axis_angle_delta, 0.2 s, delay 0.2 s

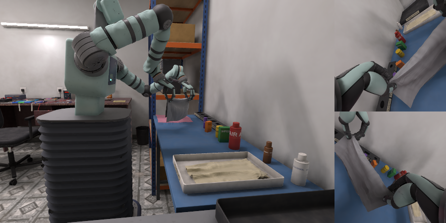R 391 11 189, 1 -1 -100, 90 -44 1, 0, tips 13 34 103, 18 47 105, 4 46 105. L 534 163 177, 0 0 -100, -72 70 0, 0, tips 14 -38 102, 18 -49 104, 4 -50 104. Base. Camera 273 -923 308, 11 98 -19, 99 -11 1

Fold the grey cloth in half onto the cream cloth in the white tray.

right position: 0.1 -0.1 0.0; rotation: 0.86 0.51 0.03 0.1; gripper: 0.0; thumb: 0.1 1.1 -0.4; index: -0.1 -0.9 -0.3; middle: 0.0 -0.3 -0.1
left position: 0.1 -0.1 0.0; rotation: 0.91 0.40 0.01 0.1; gripper: 0.0; thumb: 0.0 -0.6 -0.2; index: 0.0 0.6 -0.2; middle: 0.0 0.2 -0.1
base: 1.2 -1.4 -6.9
